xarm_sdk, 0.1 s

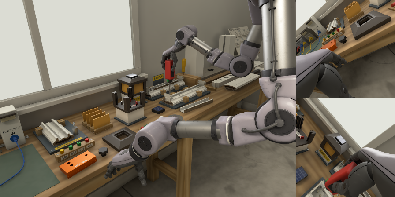R 510 -258 973, 2 -8 -100, 100 0 2, 35, tips 27 22 124, 23 73 126, 5 71 125, -12 65 121, -32 67 110. L 356 355 745, 0 0 -100, -100 0 0, 96, tips 15 12 123, 26 -105 124, 5 -106 125, -16 -106 122, -40 -102 103. Base. Camera -19 795 1264, 50 -78 -37, -85 -53 -4
right.set_servo_cartesian([510.1, -257.6, 972.8, 178.8, 4.7, 89.8])
right.set_gripper_position(307)
right.move_thumb(26.8, 22.3, 124.2)
right.move_index(22.8, 73.3, 125.6)
right.move_middle(5.0, 70.7, 124.8)
right.move_ring(-12.4, 64.7, 120.9)
right.move_little(-32.2, 67.0, 109.8)
left.set_servo_cartesian([356.2, 355.4, 745.1, -180.0, 0.0, -90.0])
left.set_gripper_position(850)
left.move_thumb(15.0, 12.0, 123.1)
left.move_index(25.9, -105.4, 124.4)
left.move_middle(5.0, -106.2, 125.3)
left.move_ring(-16.1, -106.3, 121.7)
left.move_little(-39.7, -102.0, 103.2)
base.move(0.0, 0.0, 0.0)

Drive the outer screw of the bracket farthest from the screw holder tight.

right.set_servo_cartesian([509.2, -258.1, 966.8, 178.8, 4.7, 89.8])
right.set_gripper_position(174)
right.move_thumb(25.7, 52.4, 114.2)
right.move_index(20.9, 52.5, 119.8)
right.move_middle(4.0, 63.8, 122.4)
right.move_ring(-12.4, 61.1, 119.9)
right.move_little(-31.9, 66.9, 109.8)
left.set_servo_cartesian([356.3, 355.2, 745.1, -180.0, 0.0, -90.0])
base.move(0.0, -0.1, 0.0)
